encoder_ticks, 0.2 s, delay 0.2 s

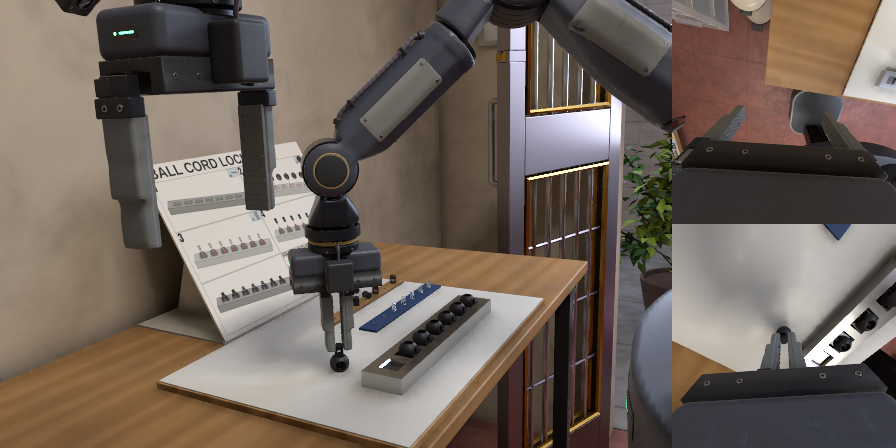R joints -24 59 -7 81 -17 48 85, 525 -31 52, 0 0 -100, -80 -60 0, 10. L joints -4 9 -14 92 -18 77 -6, 417 342 297, 0 0 -100, 0 -100 0, 110. Torso joints 508. Camera 151 675 369, 45 -87 -20, -89 -45 -5
1779,2715,1963,2974,1856,2598,3011,10,1997,2151,1889,3093,1842,2920,1985,110,508

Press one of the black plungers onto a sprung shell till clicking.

1776,2717,1961,2975,1857,2595,3018,7,1997,2152,1889,3092,1842,2920,1985,110,507
